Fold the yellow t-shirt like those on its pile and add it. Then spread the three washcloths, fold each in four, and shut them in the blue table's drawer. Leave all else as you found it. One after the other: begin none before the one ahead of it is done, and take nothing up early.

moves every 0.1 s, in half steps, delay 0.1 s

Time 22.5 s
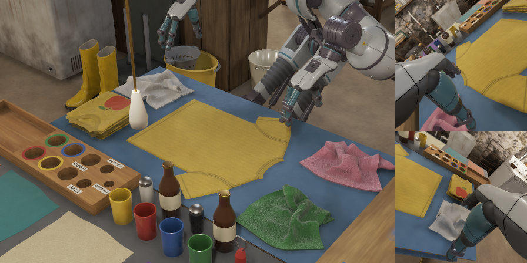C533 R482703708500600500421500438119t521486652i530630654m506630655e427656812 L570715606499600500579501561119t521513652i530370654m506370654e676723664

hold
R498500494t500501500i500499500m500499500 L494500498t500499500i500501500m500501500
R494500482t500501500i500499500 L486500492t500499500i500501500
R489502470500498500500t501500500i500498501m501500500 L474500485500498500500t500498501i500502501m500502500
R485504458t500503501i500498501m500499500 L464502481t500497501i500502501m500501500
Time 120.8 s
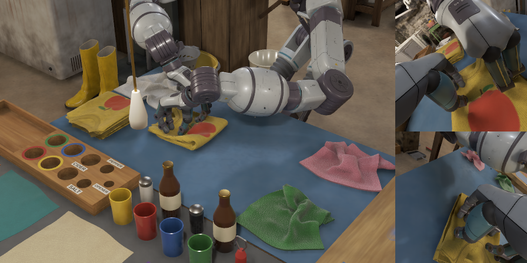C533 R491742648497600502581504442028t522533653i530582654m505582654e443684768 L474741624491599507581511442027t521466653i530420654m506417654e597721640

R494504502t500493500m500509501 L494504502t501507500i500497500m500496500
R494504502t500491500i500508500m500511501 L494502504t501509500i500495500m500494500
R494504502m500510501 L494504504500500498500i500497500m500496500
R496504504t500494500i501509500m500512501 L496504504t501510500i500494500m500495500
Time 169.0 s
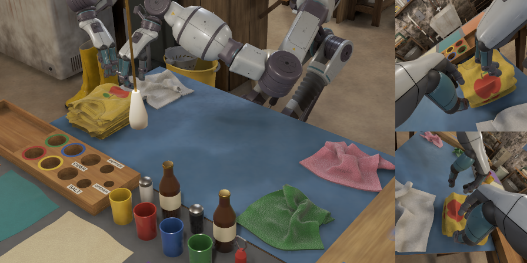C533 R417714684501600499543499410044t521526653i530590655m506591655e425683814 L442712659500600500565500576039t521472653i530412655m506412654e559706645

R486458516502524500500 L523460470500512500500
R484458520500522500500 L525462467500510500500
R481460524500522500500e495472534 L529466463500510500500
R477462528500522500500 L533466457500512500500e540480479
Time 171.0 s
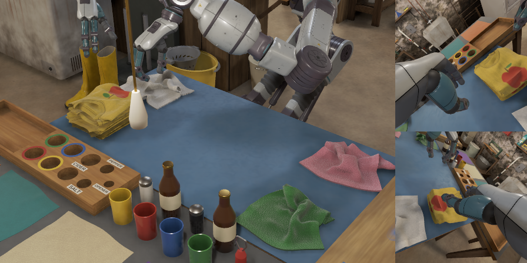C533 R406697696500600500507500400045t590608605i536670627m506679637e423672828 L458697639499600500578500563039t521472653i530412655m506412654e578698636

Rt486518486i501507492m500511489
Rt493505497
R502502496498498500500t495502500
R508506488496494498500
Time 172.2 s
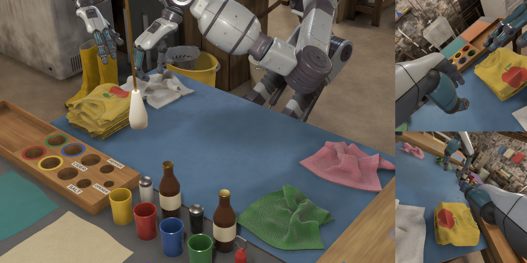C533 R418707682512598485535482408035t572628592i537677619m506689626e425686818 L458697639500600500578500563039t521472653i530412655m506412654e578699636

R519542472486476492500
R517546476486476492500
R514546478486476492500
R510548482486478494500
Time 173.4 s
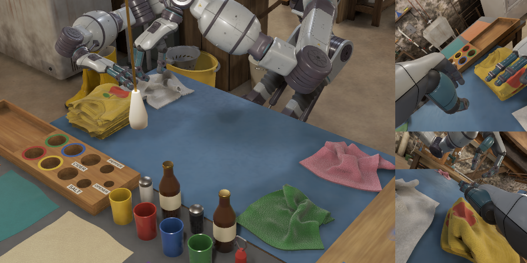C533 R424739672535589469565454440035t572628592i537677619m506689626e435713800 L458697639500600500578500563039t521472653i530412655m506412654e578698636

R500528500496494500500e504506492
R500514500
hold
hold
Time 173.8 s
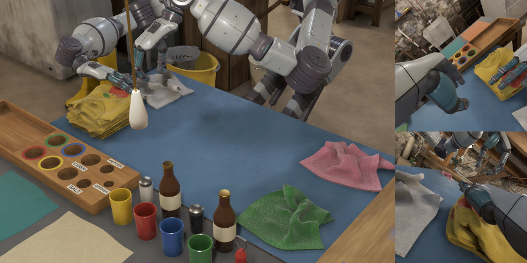C533 R424743672536588469566453442035t572628592i537677619m506689626e435714799 L458697639499600500578500563039t521472653i530412655m506412654e578698636

hold
R500508500
R500516498
R500520498
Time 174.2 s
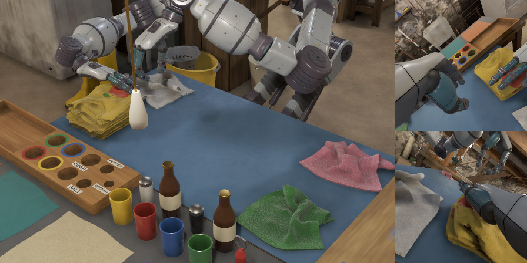C533 R424745672536588469566453442035t572628592i537677619m506689626e436715798 L458697639499600500578500563039t521472653i530412655m506412654e578699636

R498518498
R498518498
R500518498502500500500
hold
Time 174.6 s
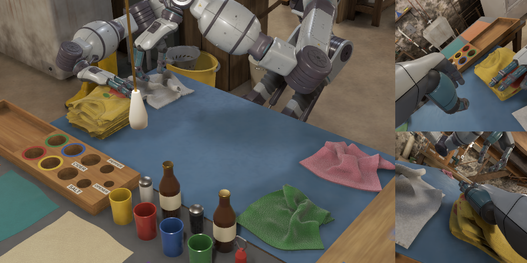C533 R424749671536588469566453442035t572628592i537677619m506689626e437716797 L458697639499600500578500563039t521472653i530412655m506412654e578699636

hold
R500500500
hold
hold
R500504500
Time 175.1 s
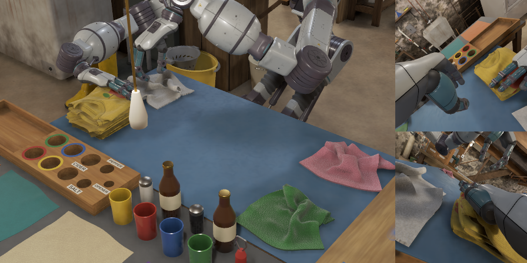C533 R424749671536588469567453442035t572628592i537677619m506689626e437716797 L458697639499600500578500563039t521472653i530412655m506412654e578698636

R500508500
R500510500
R498510500
R498510500
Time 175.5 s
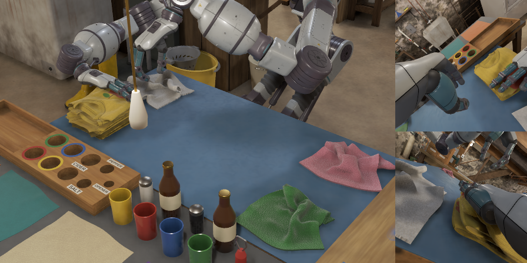C533 R424751671536588469566453442035t572628592i537677619m506689626e437717797 L458697639499600500578500563039t521472653i530412655m506412654e578699636

R500510500
R500510500
R500510500
R500510500i500500501
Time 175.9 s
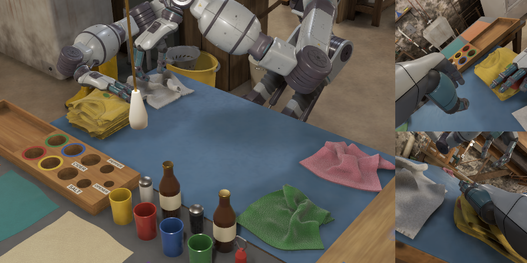C533 R424753671536588469566453442035t572628592i538677619m506690625e438718796 L458697639499600500578500563039t521472653i530412655m506412654e578698636

R500510500
R500508500
Rt501500500m501499501
R502508500i500498502
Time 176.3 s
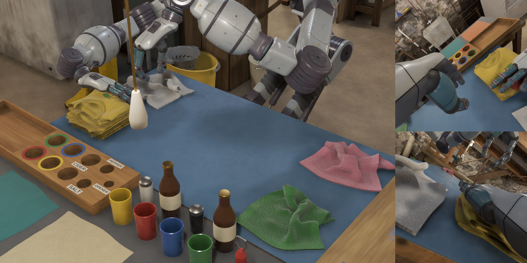C533 R424754671536588469566453442036t572628592i538679618m506690625e438719796 L458697639499600500578500563039t521472653i530412655m506412654e578699636

Ri500498503
R500508500t499500500
R500508498t499500500m500498502
R500510498t499501500i500497503
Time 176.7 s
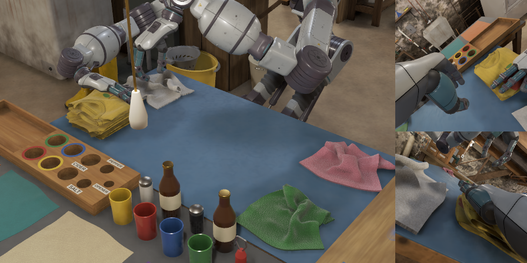C533 R424754671536588469566453442036t573628592i538679619m506690625e438719796 L458697639499600500578500563039t521472653i530412655m506412654e578699636

hold
Ri500498502m500499502
Rt499500500i500498502
hold
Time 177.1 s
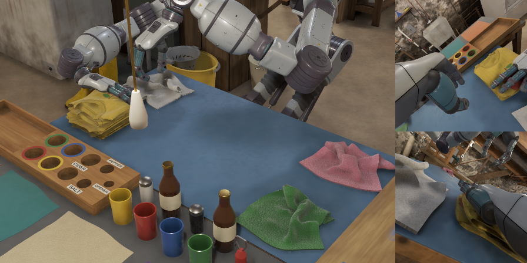C533 R424754671536588469566452442036t573628591i538678619m506690625e438719796 L458697639499600500578500563039t521472653i530412655m506412654e578699636

Rt499500501
Ri499497502m500498502
hold
R502502500i499497503
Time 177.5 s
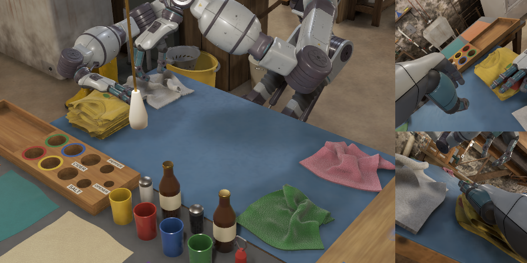C533 R424754671536588469566453442036t573628592i538677619m506690626e438719796 L458697639499600500578500563039t521472653i530412655m506412654e578699636

R502484498t500500499m501498502
R502466498
R500450498t499501500
R502444502502502504500i500501499m500501499
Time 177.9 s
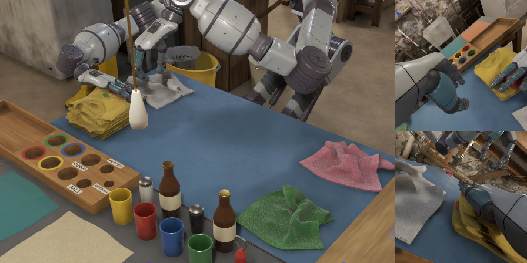C533 R424748671536588469566453442033t573628591i537675622m507688627e437717797 L458697639500600500578500563039t521472653i530412655m506412654e578699636

R504442504506510506500i501502498e481472532
R506446512508518506500e477474551
R508448520506520506500t500500499e477480563
R509450530506522506500t501500500e476482571
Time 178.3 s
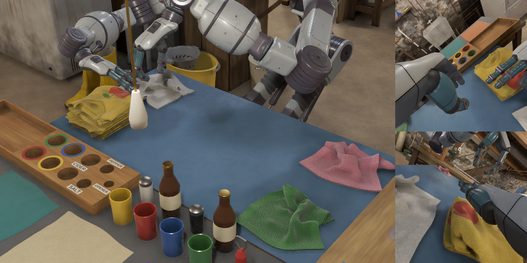C533 R425736673527591470562460433034t572628592i538677620m507689626e432711806 L458697639499600500578500563039t521472653i530412655m506412654e578698636

R513450538508522506500t499500500e478478576
R515454546508520504500t500500501e482474578
R515458550506520504500t499500500
R513464548506518504500
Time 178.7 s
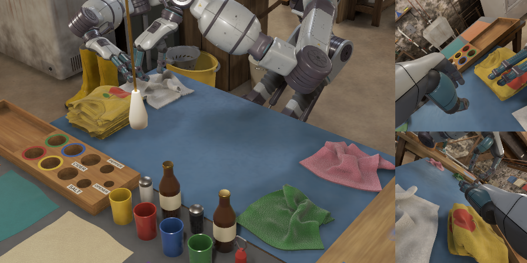C533 R427727683518594472552467421034t572628592i538677620m507689626e428706823 L458697639499600500578500563039t521472653i530412655m506412654e578698636

R513474540504512504500
R509484528502508502500
R504494514502504500500
hold
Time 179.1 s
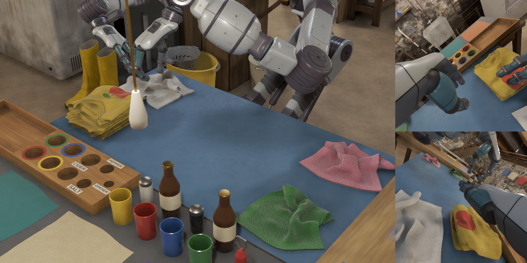C533 R429723689514595473546470417034t572628592i538677620m507689626e426703831 L458697639499600500578500563039t521472653i530412655m506412654e578698636

hold
hold
Rt511493504i499496506m500498502
Rt527465522i496484516m499486512
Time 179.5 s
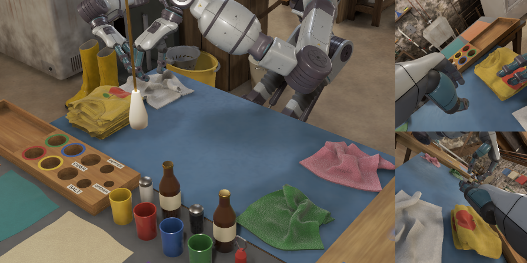C533 R429723689514595473546470417035t574627592i538676620m507689627e426703831 L458697639499600500578500563039t521472653i530412655m506412654e578698636

Rt520429545i493465528m499468522
Rt482399556i494464525m499451524
Rt426390540m500462514
Rt434426519i498483508m500475507
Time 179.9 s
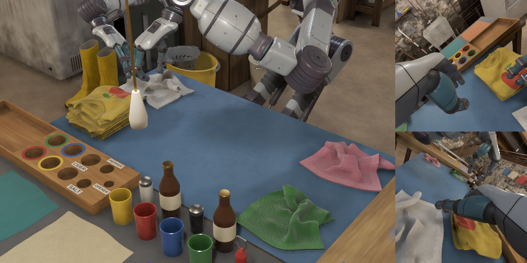C533 R429723689514595474546470417094t569526652i531639650m506641653e426703831 L458697639499600500578500563039t521472653i530412655m506412654e578698636

Rt456467502m500489502
Rt485486496m500494501
Rt492494498i500497501m500496500
L502502504500502500500
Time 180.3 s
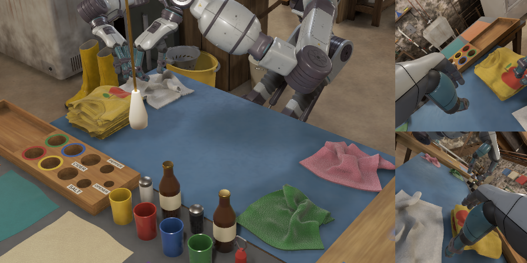C533 R429723689515595474546470417119t524488653i530629654m506630655e426703831 L458697639499600500578500563039t521472653i530412655m506412654e578698636

Rt498501500 L504504508500504500500t501499500m499501500
R498500502502500502500i500498501m500497500 L508506512500506500500
R498500504t499500500i500497501m500499500 L512510516500508500500i499501500
R500500506504500502500t499502501i500496501m500496500 L514512520500510498500t500499500m500501500
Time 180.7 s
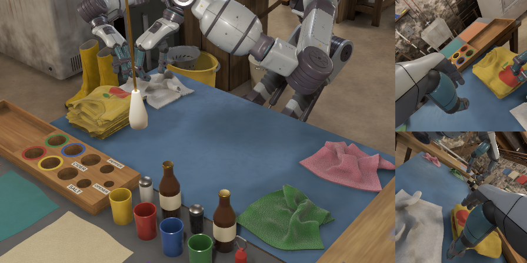C533 R429723690514596474547471417118t522489653i530627655m506628655e426702831 L460698642499600500581501559038t521471653i530413655m505413654e580700636

R500502506t500505501i500499500m500499500 L514512522500512498500t500498500i500502500
R500500504502500502500t500514503i500497501m500497500 L511512524500512500500i500502500
R500502504504500502500t500503500i500504499 L511512524500512500500t500494499i500504499m500502500
R500500504t500502499i500503498m500495500 L514512522502512500500t500499500i500501500
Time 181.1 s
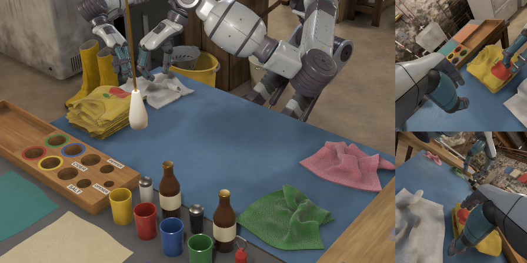C533 R429723691512596476547473416105t522497654i530620656m506625655e426702832 L462701646500600499585500553035t522469653i530415655m506413654e582701636

R498502506504500500500t500499499i500500499m500495500 L514512522502512500500t500497500i500503500m500501500
R498502506504500502500t500503499i500495499m500495500 L514514522500512500500t500501500i500500501
R498502506t500505500m500495500 L511512524500512500500t500499500i500501500m500501500
R500504506502500502500i500497500m500495500 L511514524502510500500t500495499i500504499m500503500
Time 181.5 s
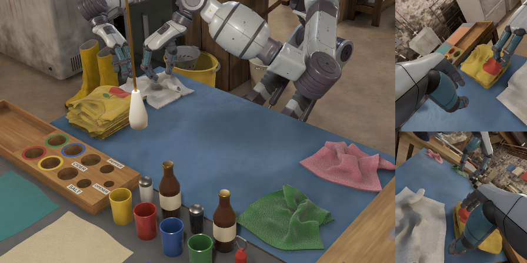C533 R428723692511597479547476415099t522499653i530618655m506619655e426701832 L465704652500600499590501544031t522467653i530417655m506415654e586704636

R500504506504500502500t500505500i500496500m500495500 L511514524502510498500t500499500i500501499m500502500
R500502504t500505500i500496500m500495500 L513514524500512498500i500502500m501500500
R500502504504500500500t500505500i500495500m500495500 L514514522500512500500t500497500i500503500m500501500
R500504506t500505500i500496500m500495500 L512514522500512500500t500500501i500500501m500502500e516504498
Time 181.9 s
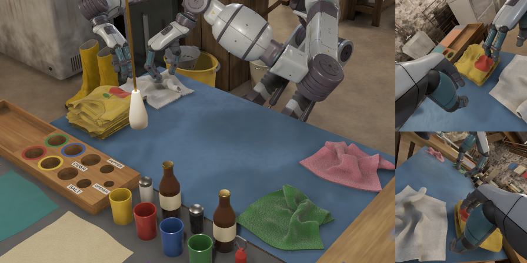C533 R428724693510598481548478415089t522504653i530614655m506613655e426700832 L467706657500600499593500537027t522465653i530419654m506416654e588706636

R498504506502500502500t500505500i500496500m500495500 L512514522500512500500t500496499i500502499e514502498
R498504506504500502500t500505500i500496500m500495500 L511514524502512500500t500501500i500499500m500501500
R500504506504500502500t500504500i500495500m500495500 L511516526502512500500t500499500i500501500
R500504504504500502500t500504500m500495500 L513514524500510500500t500496500i500503500m500501500
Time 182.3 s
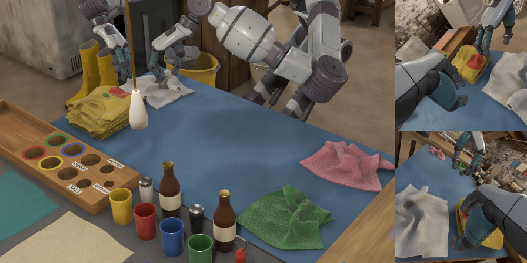C533 R428725695509598483548481414078t522510653i530609655m506607655e426700833 L470709662500600500596500529023t522463653i530421654m506419654e591707636

R498506506t500504500i500496500m500495500e498490504 L513514524500510500500t500499500i500501500m500502500
R498504506502500502500t500504500i500496500m500495500 L511514524502512500500t500498500i500501500m500501500
R498502506504500502500t500504500i500495500m500495500 L512514522502512498500t500495499i500503500m500502500
R500504506t500504500i500496500m500495500 L511514524500512498500t500501500i500501500m500502500
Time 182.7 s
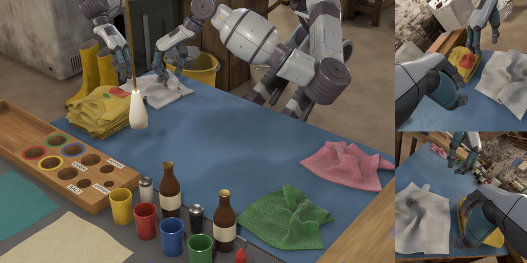C533 R428726696508599486548484414066t522515653i529603655m506600655e425698833 L472713668500600500598500520018t522460653i530423654m506420654e594709636

R500506506502500502500t500504500i500495500m500495500 L511516524500512500500t500499500i500501500m500501500
R498506506504500502500t500504500i500495500m500495500 L511516524500512500500t499502501i500499500
R500504506t500503500i500495500m500496500 L513514524500514500500t500501500i500501500
R500504506504500502500t500504500i500495500m500496500 L513514526502514500500t500495499i500504499m500502500
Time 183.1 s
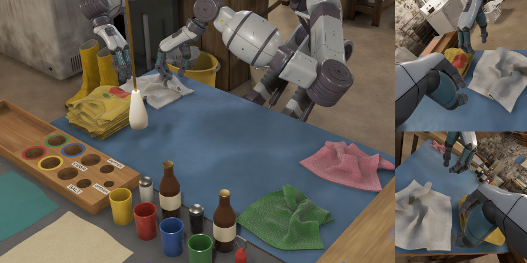C533 R427727698506599488548486414056t522519653i529597655m506594655e425697834 L475716673500600499599500510018t522460653i530424654m506421654e596711636

R500504506504500502500i500495500m500496500 L513514528502514500500t500499500i500501500
R500502506504500502500t500504500i500494500m499496500 L513514528500516500500t500499500m500501500
R498504508504500502500t500504500i500494500m499496500 L513514528500516500500t500495498i500503499m500502499
R498506508504500502500t500504500i500494500m500495500 L513512530502516500500t500500501i500501500m500502500
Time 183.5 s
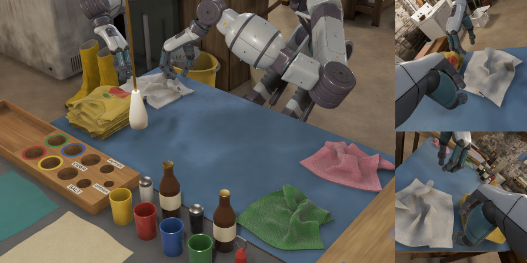C533 R427728699505599491548490413046t522524653i529590655m506590655e425696834 L478719679500600499600500499013t522457652i530426654m506423654e598713637

R500506506504500502500t500505500i501494500m500495500 L513512530502516498500t500499500m500501500
R500506506504500502500i501495500m500495500 L513514530500516498500t501493498i500504499m500502499
R498506506504500502500t500505500i500495500m500496500 L511516528500516500500t500500501i500500501m500501501
R498506506504500502500i500496500m500496500 L511516528500516500500t500501500i500499500m500499500
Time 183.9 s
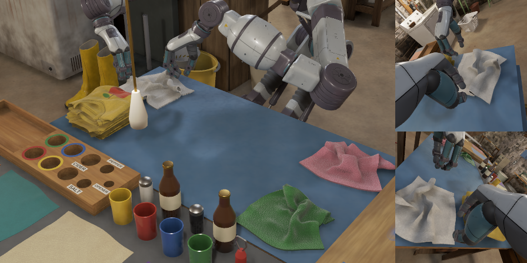C533 R427729701503600494549493413035t522528653i530584655m506583655e425696834 L480722686500600499599500487005t522453652i530429654m506425654e599715637

R500508506504500502500t499505500i500495500m500496500 L511516528502514500500t500497500i500502500m500501500
R500508506504500502500t499504500i500496500m500496500 L511516526502514500500t500501500i500501500m500502500
R500510506504500502500t500506500i500495500m500496500 L511520524500516500500t500499500m500501500e508504500
R500510506504500502500i500496500m500495500 L510522522500516500500t500493498i500505498m500503499
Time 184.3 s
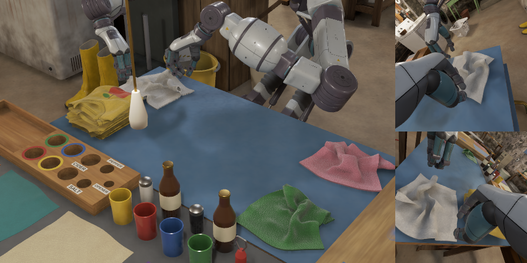C533 R426731702501600497549496413024t521534653i530578655m506579655e425696835 L483726692500600500597500476006t522454652i530429654m506426654e601717638

R500512506504500502500t500505500i500495500m500495500 L508522518500516500500t499500501i500501500m500502500
R500514504504500502500t500505500i500496500m500496500 L506524516502514500500i500499500m500499500
R500518504504500502500t500505500i500496500m500496500 L506528514502512498500t500497499i500503500m500501500
R500526504t500505500i500497500 L504536510t500502501i500500501m500501501
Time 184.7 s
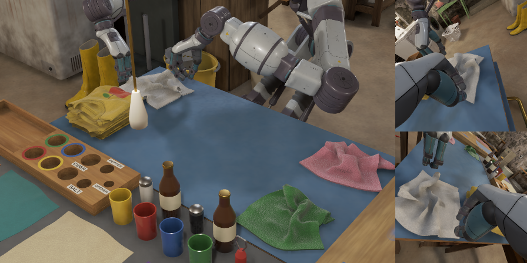C533 R426734703500600499549500413013t522540653i530573655m506573655e425696835 L484731695500600500594500465003t521452653i530430654m506427654e602719639

R498534504t500505500i500497500m500497500 L502542508500502500500t501496499i500501500m500501500
R500534504t500501499i500498499m500499499e502508506 L502540506t501491497i500504498m500503499
R500528502t500507498i500494498m500496499 L502532504t500502500i500499500m500501500
R500514502t500502500i500499500m500499500 L502516500
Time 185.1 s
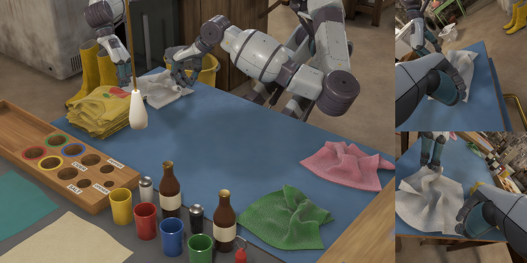C533 R426741704500600500549500413005t522544652i530569654m506570654e425698836 L484739697500600500594500465000t522448651i530432653m506430654e604723640

Rt500505499i500497499m500499500 Li500498501m500500501
Rt501509497i500495498m500498499 L500500500t500503501
Rt500499500i500502500m500501500
Rt499496502
